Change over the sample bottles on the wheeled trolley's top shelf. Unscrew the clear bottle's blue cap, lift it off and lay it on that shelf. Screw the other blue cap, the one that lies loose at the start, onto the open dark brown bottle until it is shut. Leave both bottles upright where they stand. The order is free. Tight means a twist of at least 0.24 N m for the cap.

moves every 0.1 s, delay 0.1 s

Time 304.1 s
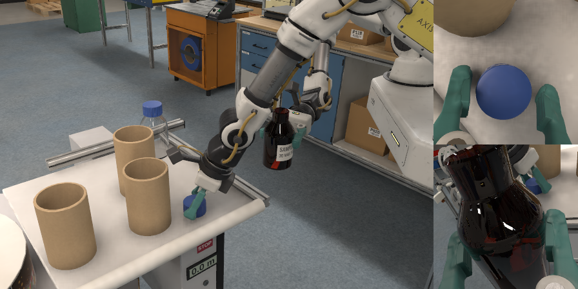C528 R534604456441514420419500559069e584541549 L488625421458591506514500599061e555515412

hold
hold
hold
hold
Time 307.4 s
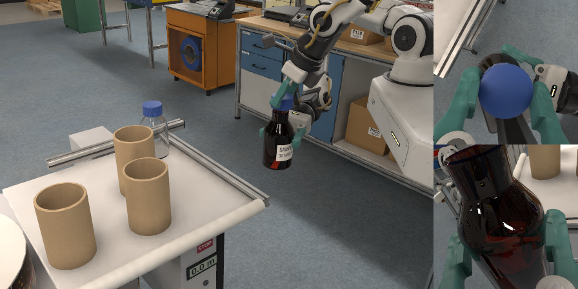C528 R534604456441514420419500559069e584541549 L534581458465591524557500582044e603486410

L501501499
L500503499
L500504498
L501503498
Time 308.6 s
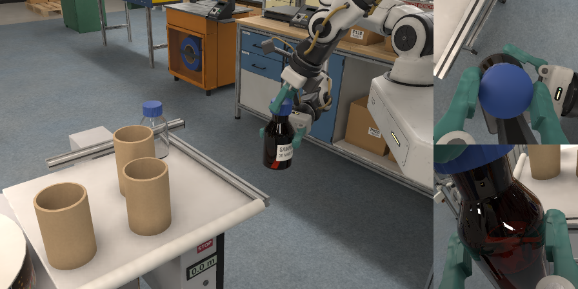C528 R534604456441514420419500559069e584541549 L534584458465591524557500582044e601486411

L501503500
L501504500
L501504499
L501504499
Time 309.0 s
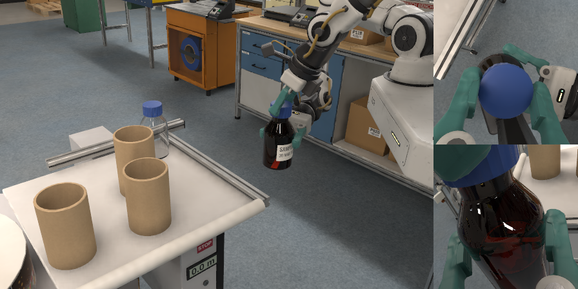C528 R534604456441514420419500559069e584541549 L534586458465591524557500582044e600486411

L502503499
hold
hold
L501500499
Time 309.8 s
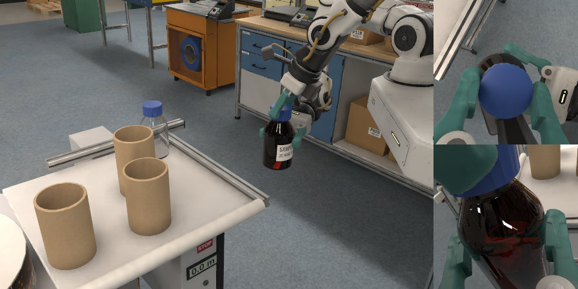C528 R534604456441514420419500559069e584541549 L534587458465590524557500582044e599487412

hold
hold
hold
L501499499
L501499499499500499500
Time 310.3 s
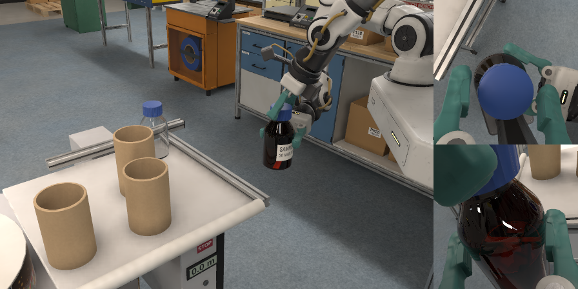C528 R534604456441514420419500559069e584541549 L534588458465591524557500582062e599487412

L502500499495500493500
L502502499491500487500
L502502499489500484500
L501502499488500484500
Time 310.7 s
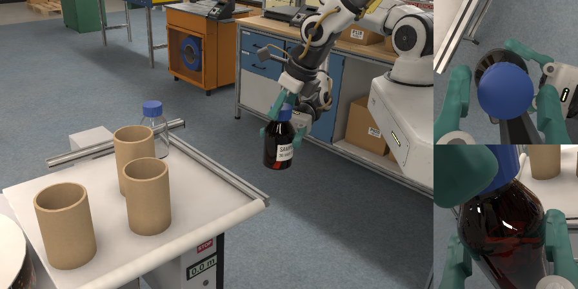C528 R534604456441514420419500559069e584541549 L535588458474595518557500582062e597487414

L502502498488500484500
L502502498489496485500
L502501498494477490500
L502500499499457496500
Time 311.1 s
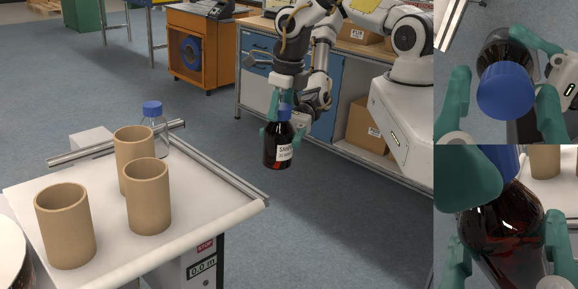C528 R534604457441514420419500559069e584541549 L535589457496600502556500583062e589491419

L502499499500446499500
L502499499500444500500
L501499499500443501500
L500499499501443501500
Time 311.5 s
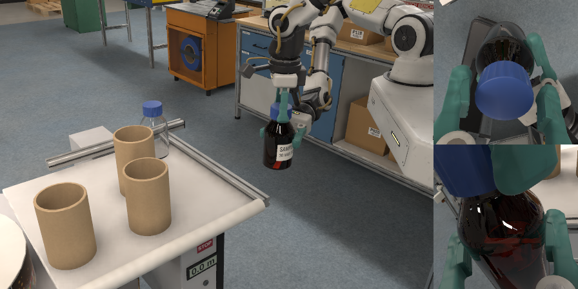C528 R534604456441514420419500559069e584541549 L535589457500600499490501600062e588491422

L501499499501443500500
L501499499500443500500
L501499499500443500500
L501499499500444501500
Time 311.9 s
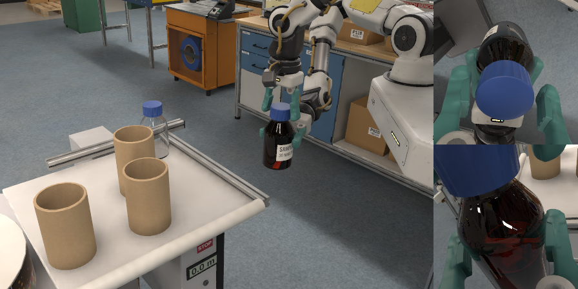C528 R534604457441514420419500559069e584541549 L535589457500600500427500568062e589491423

L502500499500444501500
L502500499500447500500
L501499499501465500500
hold
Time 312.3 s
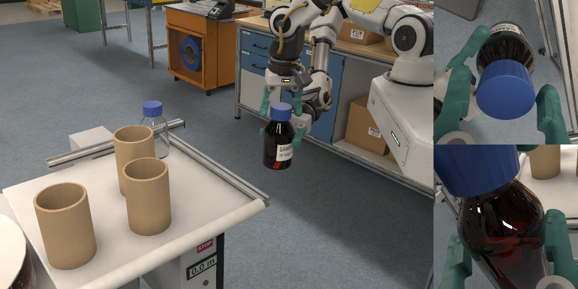C528 R534604457441514420419500559069e584541549 L535589457500600500401500485062e591492425

hold
L501499498500500500473
hold
hold
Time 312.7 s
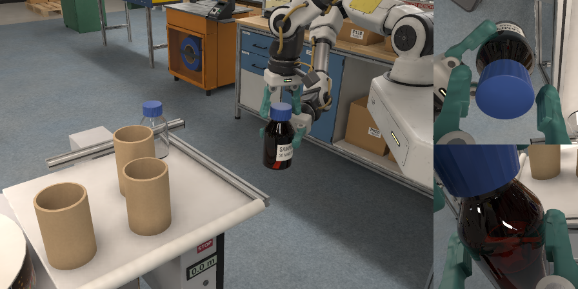C528 R534604457441514420419500559069e584541549 L535589457500600500404500473062e591492425

hold
hold
hold
hold
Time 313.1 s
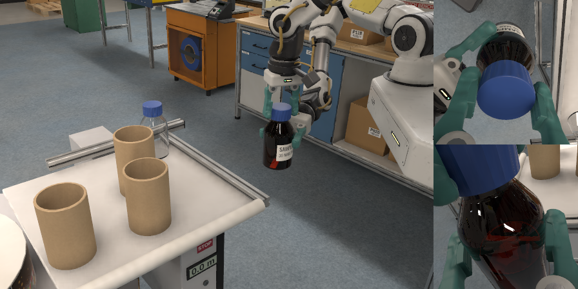C528 R534604457441514420419500559069e584541549 L535589457500600500404500473046e591492425

hold
L501499499500504500500
L501500499500523501500
L501500499500543501500
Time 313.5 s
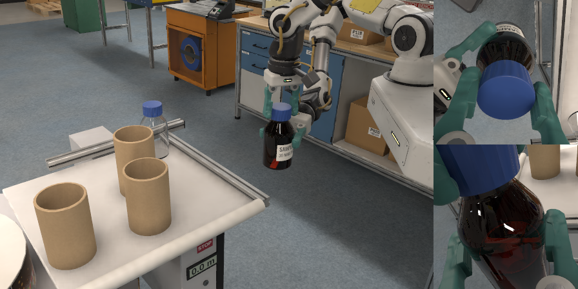C528 R534604457441514420419500559069e584541549 L535589457500600500403500475045e591492425

L501500499500553500500
L501500499500555500500
L501500499500556500500
L501500499500556500500
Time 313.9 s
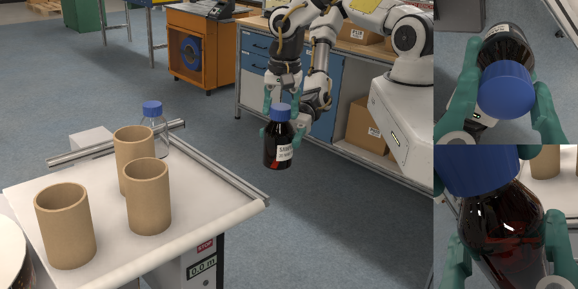C528 R534604457441514420419500559069e584541549 L535589457500600500409500542045e590491423

L501500499500556500500e498501500
L501500499499557501500
L501500499499556501500
L501500499499556500500
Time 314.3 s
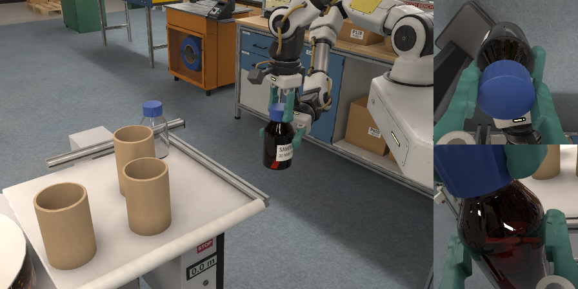C528 R534604457441514420420500559069e584542549 L535590457500600500467500594045e589491422

L501500499500556500500
L501500499500555500500
L501500499499555501500
L501500499499556501500
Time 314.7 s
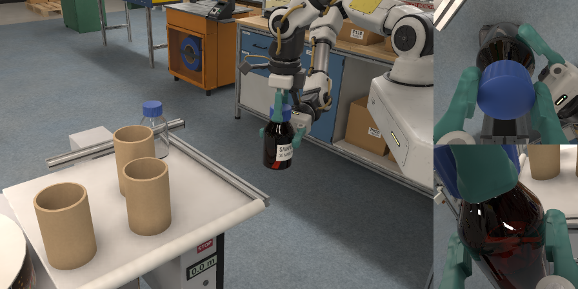C528 R534604457441514420420500559069e585542549 L535590457500600501544499590045e587491420

L501500499500557501500
L501500499500556500500
L501500499499556501500
L500500499499556501500
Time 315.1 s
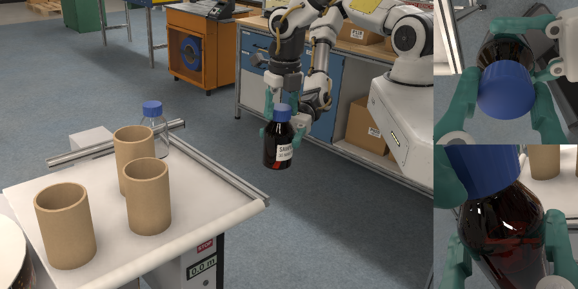C528 R534604457441514420419500559069e584542549 L535590457501600500595499531045e586492419

L501500499500556501500
L501500499500555501500
L501500499500556501500
L501500499500556501500
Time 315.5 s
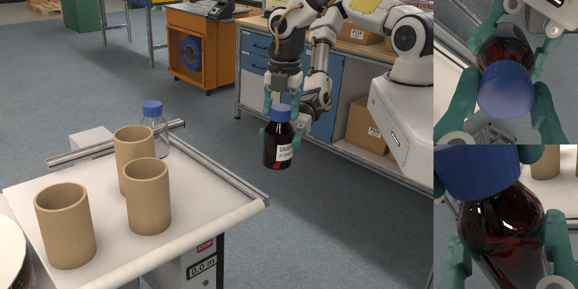C528 R534604457441514420419500559069e584542549 L535590457500600500588500453045e585492417

L500500499500556501500
L501500500500555501500
L501500500500556500500
L501500499500553500500
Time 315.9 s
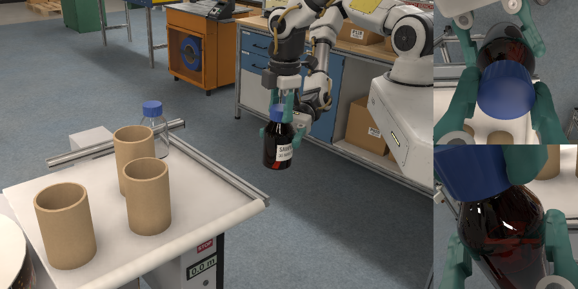C528 R534604457441514420419500559069e584541549 L535590457500600500528500404045e583492415

L501500499501533501500
L501500499501513501500
hold
hold
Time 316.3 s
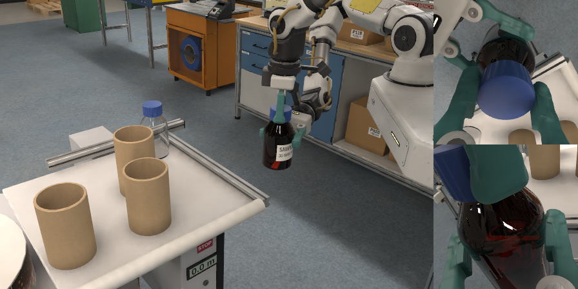C528 R534604457441514420419500559069e584541549 L535590457500600500479500402045e582492413

L501499500500500500513
hold
hold
L501500499
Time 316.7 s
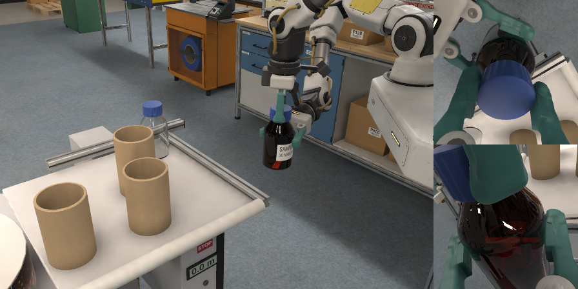C528 R534604457441514420419500559069e585541549 L535590457501600499478499402045e582492413

hold
hold
L501499499500496501500
L501499499500478501500
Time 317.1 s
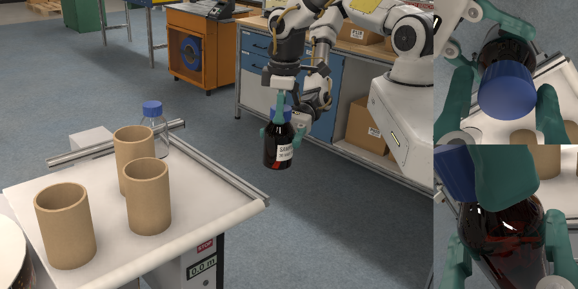C528 R534604456441514420419500559069e584541549 L535590457500600500478500402059e581493413

L501499499501458500500
L501499499501448500500
L501499499500446500500
L502499499500445500500
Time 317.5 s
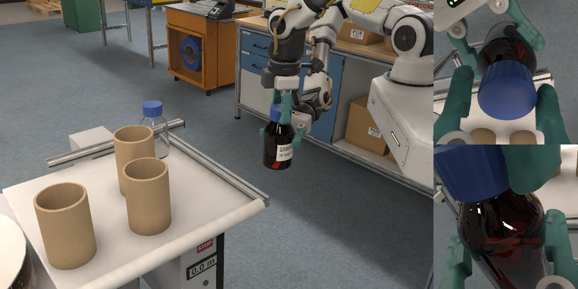C528 R534604456441514420419500559069e584541549 L535590457500600500527500404059e583492414

L501499499500445500500
L501499499500445500500
L501499499500445500500
L502499499500445500500
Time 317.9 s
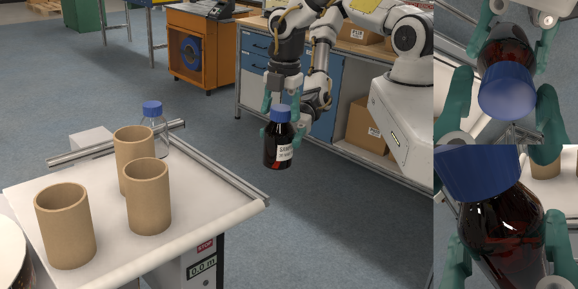C528 R534604456441514420419500559069e584541549 L535590457500600500587500451059e584492417

L502499499500446500500
L501499499500445500500
L501499499500449500500
L501499499500468501500
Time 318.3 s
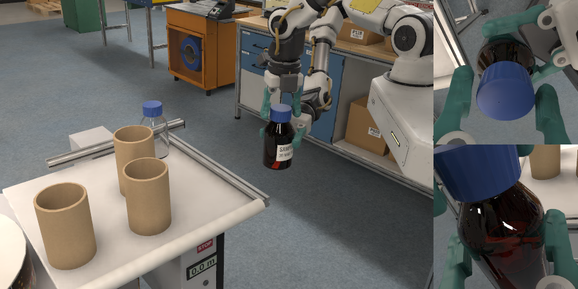C528 R534604456441514420419500559069e584541549 L535590457500600500596500528059e585492418

L501499499500487501500
hold
L501500499500500500477
hold
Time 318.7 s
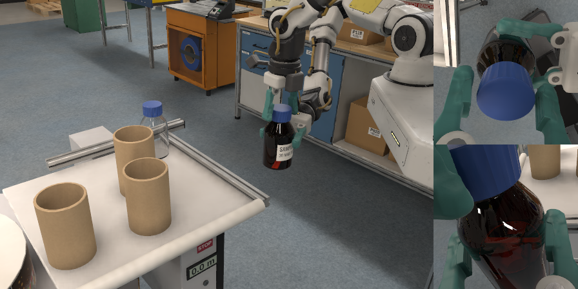C528 R534604457441514420419500559069e584541549 L535590457500600500584501554059e586492419

hold
hold
hold
hold
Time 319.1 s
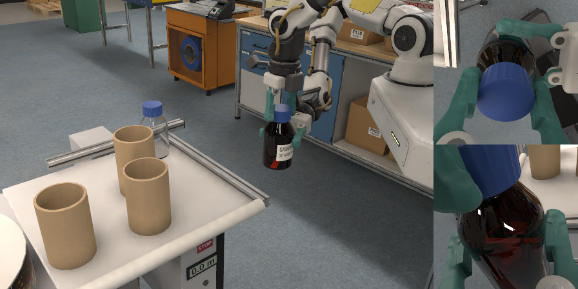C528 R534604457441514420419500559069e584541549 L535590457500600499584501554045e586492419

L501499499501504500500
L501499499500521500500
L501499499500539500500
L501499499500548500500
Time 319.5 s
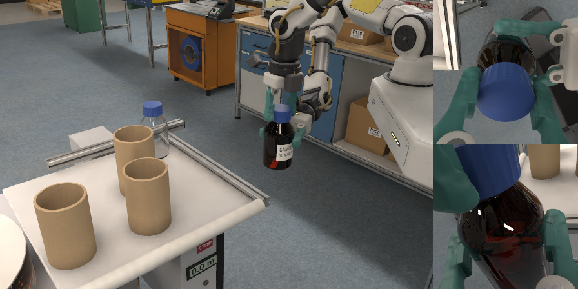C528 R534604457441514420419500559069e584541549 L535590457500600500590500544045e586492419

L501499499500550500500
L501499499500551500500
L501499499500551500500
L501499498500551500500e498500499
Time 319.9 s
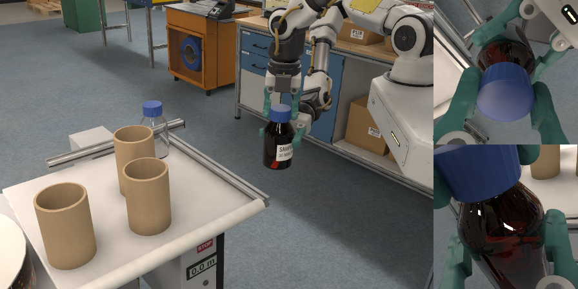C528 R534604457441514420420500559069e584541549 L535590457500600500597500475045e584492417

L501499498500551500500
L501499499499551500500
L501499499499550500500
L501499499500544500500
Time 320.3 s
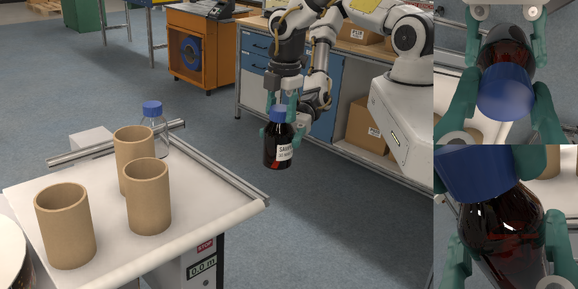C528 R534604456441514420420501559069e584541549 L535591457500600500556500417045e584492416

L500499499500538500500
L501499499500530501500
L501499499499521501500
L501499499499512501500
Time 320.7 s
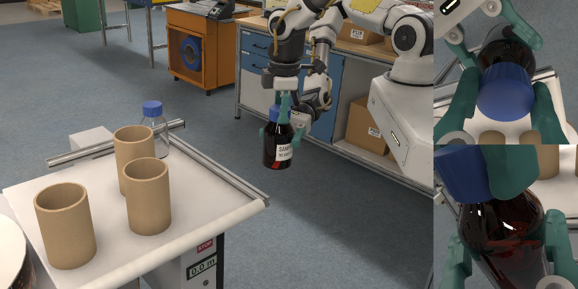C528 R534604457441514421420501560069e584542549 L535591457500600501504501400045e582492414

hold
L500499499499502500500
hold
hold
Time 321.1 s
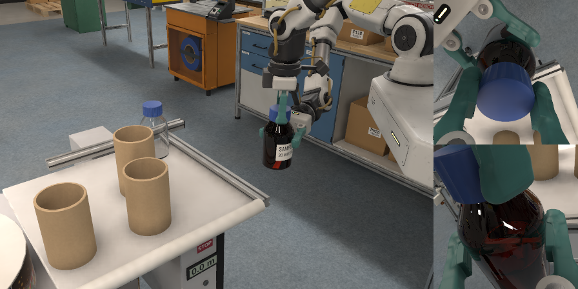C528 R534604457440514421420501560069e585542550 L535591457500600500494500400045e582492414

R502498499501498501500 L501499499500501501517
hold
hold
hold
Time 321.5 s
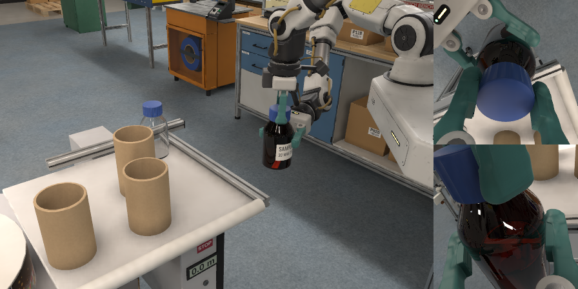C528 R534604457441514421420500560069e585542549 L535591457500600501494501400045e582492414

hold
R501499499
L501490499500500501500
L501475499502500503500
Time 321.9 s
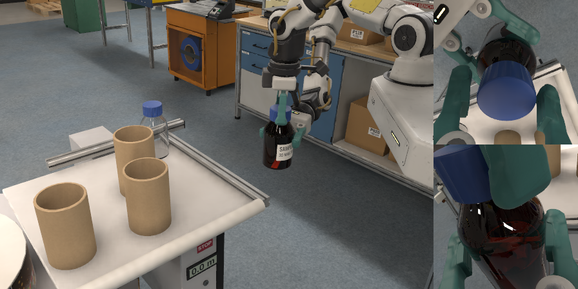C528 R534604457442514420419500559069e584541549 L535591457500600500493500400062e582492414

L501469488504497505500
L501476467505490506500
L501486451505485505500
L501493445504484503500
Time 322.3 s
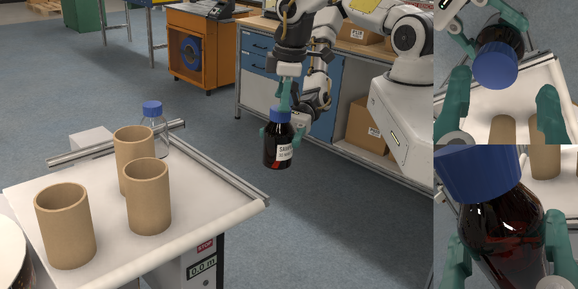C528 R534604457442514420419500559069e584541549 L535582454495600504496504400062e593488410

R495498496 L500495445504484502500
R485497492 L500497447504484502500
R475496486 L501498455503486501500
R466495483500499500500 L501498464502489501500
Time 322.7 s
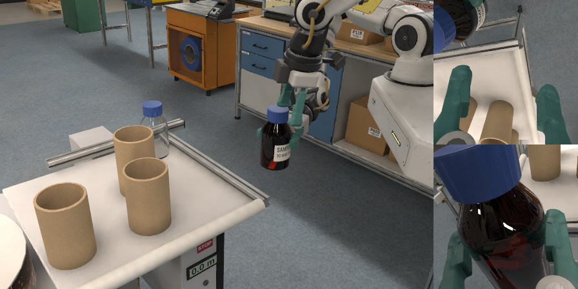C528 R533604456442514420419500559069e583542548 L535578433488599509518511402062e606485407

R459495480 L501498476501493500500
R456495479 L502499489501497500500
R456495479
R456496479
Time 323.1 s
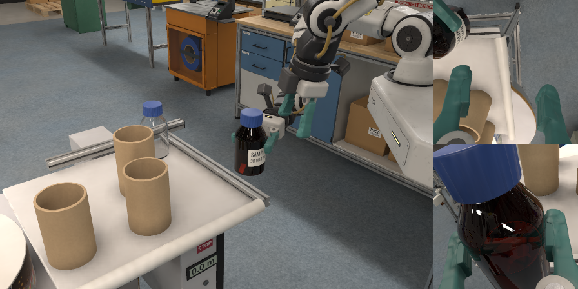C528 R515603447443514419418500558069e573545541 L535578420486598510531514406062e609485406

R462503483
R473515488
R485522494
R495521498
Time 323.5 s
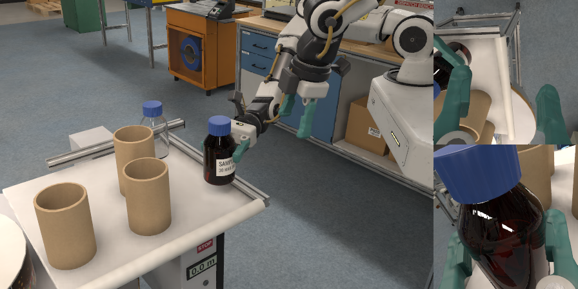C528 R499605439443514419418500558069e565550532 L535578420486598510531514406062e609485406

R500514501500500500510
hold
hold
R501499500
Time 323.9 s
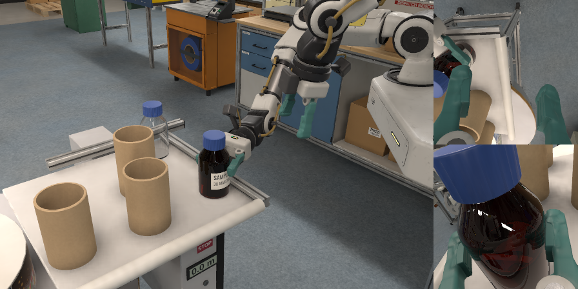C528 R498612439443514419418500557069e563555529 L535578420486598510531514406062e609485406

hold
hold
hold
hold
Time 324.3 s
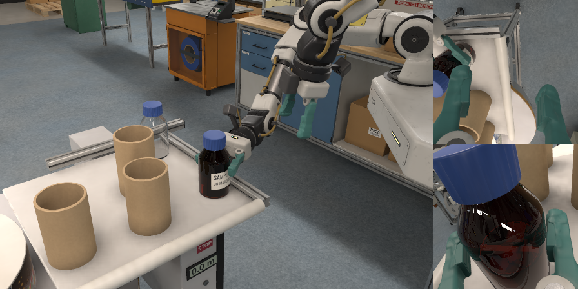C528 R498612439443514419418500558072e563555529 L535578420486598510531514406062e609485406

R508498510
R514496521
R515495533500502500500
R511495541500503500500
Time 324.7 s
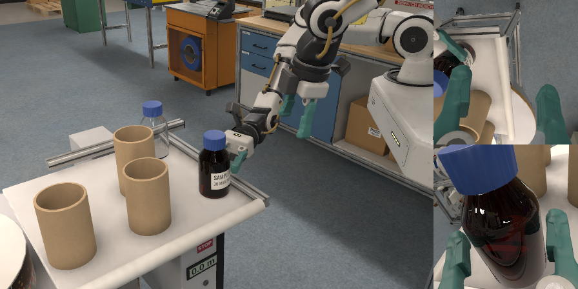C528 R500612443443514419418500558072e565553533 L535578420486598510531514406062e609485406

R497497546500506500500
R483499547500509500500
R472500545500511500500 L500500499
R468499542500511500500
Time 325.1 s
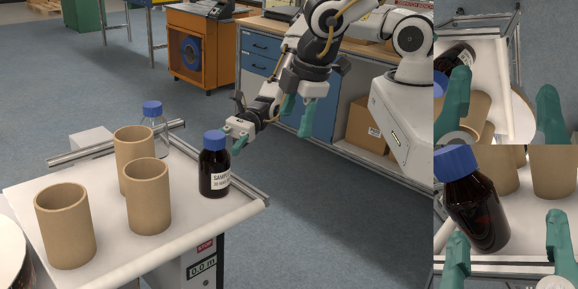C528 R499611461436514425424500565072e572549541 L535578420486598510531514406062e609485406

R464499540500511500500
R462499538500510501500
R462499534500509501500
R464498530500508500500
